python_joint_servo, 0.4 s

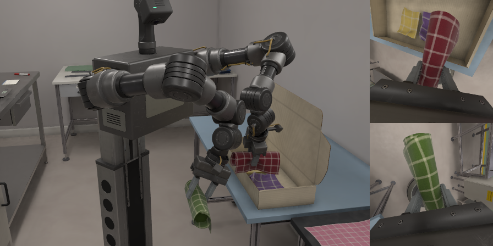R joints 108 7 -126 109 -72 25 47, 407 -182 176, -28 -33 -90, -62 -65 44, 45. L joints 108 5 -126 108 -71 26 49, 409 174 176, -28 34 -90, 65 -63 -44, 45. Torso joints 789. Base. Camera 985 -993 776, -57 75 -34, 79 61 -1
right.servo_j([1.878, 0.120, -2.194, 1.905, -1.249, 0.442, 0.820])
right.gripper.move(0.045)
left.servo_j([1.881, 0.094, -2.198, 1.885, -1.242, 0.455, 0.859])
left.gripper.move(0.045)
torso.move(0.789)
base.move(0.000, 0.000, 0.000)

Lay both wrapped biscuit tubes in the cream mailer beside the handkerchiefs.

right.servo_j([1.879, 0.119, -2.193, 1.905, -1.250, 0.443, 0.821])
right.gripper.move(0.040)
left.gripper.move(0.040)
base.move(0.000, 0.000, 0.032)
